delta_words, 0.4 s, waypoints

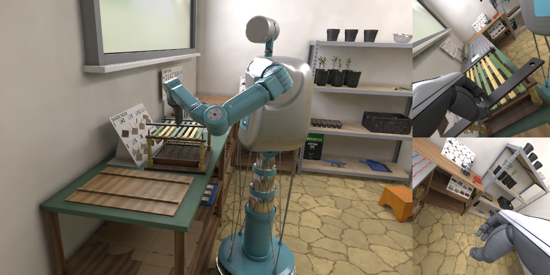R 477 363 2200, -1 100 1, 69 0 72, 27, tips 15 26 125, 21 68 126, 4 68 125. L -126 385 1356, 0 100 0, 1 0 -100, 19, tips 14 -30 126, 23 -64 127, 3 -64 127. Base. Camera 1456, 1 32 95, 100 -3 0

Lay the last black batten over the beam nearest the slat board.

R up 1 tipleft 1 open 1t500500500i500500500m500500500 L left 20 down 24 away 36 tipaway 1 cw 8 close 14t500484496i499507498m500508497 B500501500
